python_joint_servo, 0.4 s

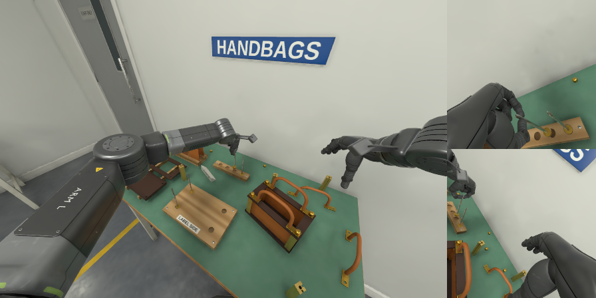R joints 119 80 -98 131 -111 72 -125, 423 -307 1103, 17 0 -99, 99 0 17, 96, tips 15 -12 123, 21 106 124, 4 106 125, -13 107 122, -28 104 102. L joints 91 8 -98 60 61 -51 51, 663 -27 956, 10 -3 -99, -96 26 -10, 0, tips 17 -36 106, 19 -52 108, 6 -45 63, -10 -42 56, -22 -42 51. Torso joints 304. Base. Camera 96 1 1409, 79 4 -61, 4 -100 0
right.servo_j([2.069, 1.398, -1.704, 2.288, -1.946, 1.254, -2.189])
right.gripper.move(0.096)
right.move_thumb(0.015, -0.012, 0.123)
right.move_index(0.021, 0.106, 0.124)
right.move_middle(0.004, 0.106, 0.125)
right.move_ring(-0.013, 0.107, 0.122)
right.move_little(-0.028, 0.104, 0.102)
left.servo_j([1.592, 0.138, -1.712, 1.056, 1.071, -0.883, 0.889])
left.gripper.move(0.000)
left.move_thumb(0.017, -0.036, 0.106)
left.move_index(0.019, -0.052, 0.108)
left.move_middle(0.006, -0.045, 0.063)
left.move_ring(-0.010, -0.042, 0.056)
left.move_little(-0.022, -0.042, 0.051)
torso.move(0.304)
base.move(0.000, 0.000, 0.000)

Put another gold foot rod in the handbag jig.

right.servo_j([2.069, 1.398, -1.705, 2.288, -1.947, 1.253, -2.188])
left.servo_j([1.684, 0.290, -1.724, 1.403, 1.030, -1.001, 1.064])
left.move_thumb(0.018, -0.041, 0.104)
left.move_index(0.020, -0.047, 0.105)
